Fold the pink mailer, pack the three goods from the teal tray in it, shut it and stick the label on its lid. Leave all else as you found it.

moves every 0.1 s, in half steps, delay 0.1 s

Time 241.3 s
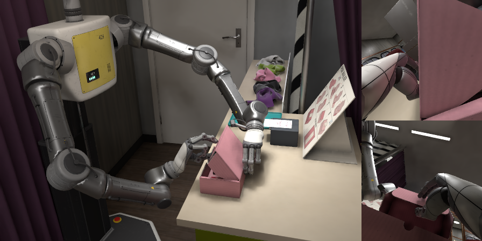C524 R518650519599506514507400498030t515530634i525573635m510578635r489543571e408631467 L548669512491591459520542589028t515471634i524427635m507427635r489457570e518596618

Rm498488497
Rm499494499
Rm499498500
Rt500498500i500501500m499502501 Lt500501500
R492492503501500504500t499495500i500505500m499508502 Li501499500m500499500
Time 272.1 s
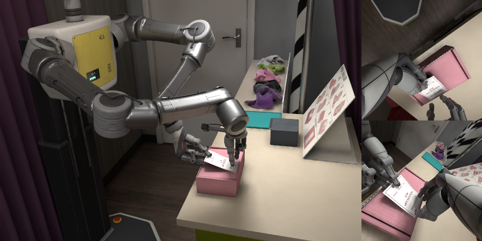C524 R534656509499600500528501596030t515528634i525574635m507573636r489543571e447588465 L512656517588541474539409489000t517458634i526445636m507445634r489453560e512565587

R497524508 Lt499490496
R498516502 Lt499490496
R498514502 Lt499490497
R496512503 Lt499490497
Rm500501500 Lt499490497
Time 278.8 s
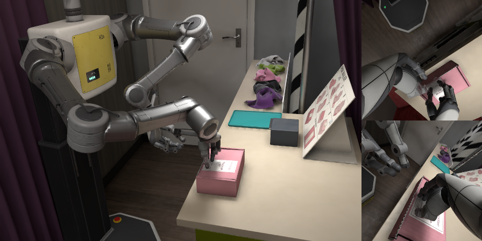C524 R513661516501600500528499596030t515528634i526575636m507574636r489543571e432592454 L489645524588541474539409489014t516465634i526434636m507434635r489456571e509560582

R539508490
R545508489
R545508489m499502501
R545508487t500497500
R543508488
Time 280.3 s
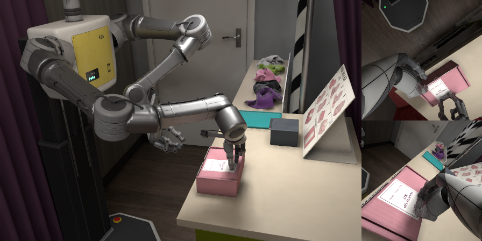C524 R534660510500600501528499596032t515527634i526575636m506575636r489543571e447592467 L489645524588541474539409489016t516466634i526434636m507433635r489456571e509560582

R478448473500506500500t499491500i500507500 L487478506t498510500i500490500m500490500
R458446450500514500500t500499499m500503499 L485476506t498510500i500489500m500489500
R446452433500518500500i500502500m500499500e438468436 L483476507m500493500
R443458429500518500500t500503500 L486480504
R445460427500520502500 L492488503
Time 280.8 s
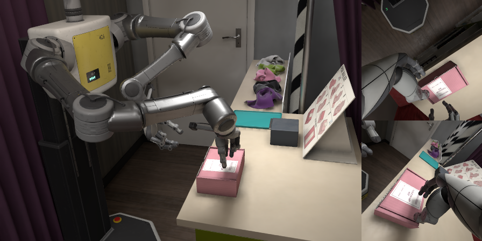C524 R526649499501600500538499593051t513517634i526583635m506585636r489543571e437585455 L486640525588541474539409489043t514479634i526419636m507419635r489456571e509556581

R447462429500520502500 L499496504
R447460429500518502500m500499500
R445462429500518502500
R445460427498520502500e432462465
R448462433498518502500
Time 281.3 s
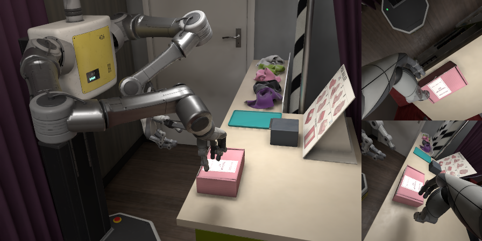C524 R512639479501600500554499584050t513518634i526584635m506584636r489543571e417578442 L486639525588541474539409489044t514479634i526419636m507419635r489456571e509556581

R468474460500510500500
hold
R500500502
hold
hold
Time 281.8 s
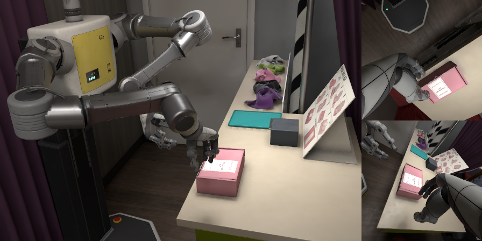C524 R507635472500600500559500581050t513518634i526584635m506583636r489543571e408573438 L486639525588541474539409489044t514479634i526419636m507419635r489456571e509556581

hold
L496498503
hold
hold
hold
hold
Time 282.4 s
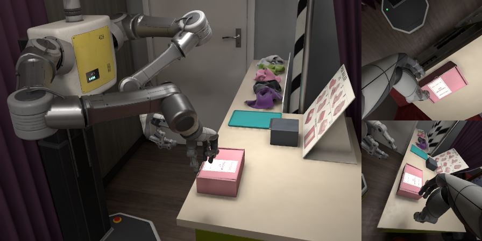C524 R506635472500600500559500581050t513518634i526584635m506583636r489543571e408573438 L485639525588541474539409489044t514479634i526419636m507419635r489456571e509556581

hold
L496498503
hold
hold
hold
hold
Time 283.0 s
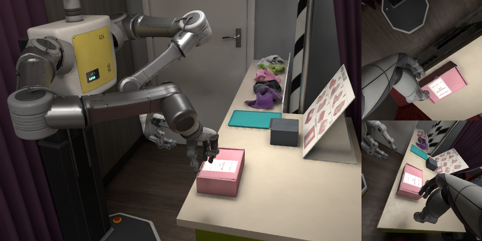C524 R506635472500600500559500581050t513518634i526584635m506583636r489543571e408573438 L485639525588541474539409489044t514479634i526419636m507419635r489456571e509556581

hold
hold
hold
hold
hold
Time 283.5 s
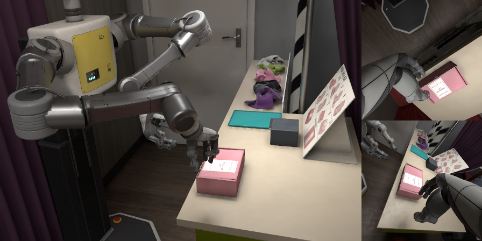C524 R506635472500600500559500581050t513518634i526584635m506583636r489543571e408573438 L485639525588541474539409489044t514479634i526419636m507419635r489456571e509556581

done
